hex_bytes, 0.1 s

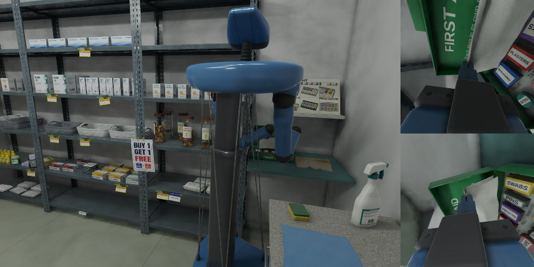R 720 426 1738, 18 42 89, -12 91 -40, 2. L 530 427 1793, 9 42 90, -12 91 -41, 2. Base. Camera 594, 0 23 97, 100 -2 0

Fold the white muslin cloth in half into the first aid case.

80181580A7E28057F5FCC7F681A806800800800F51800800800
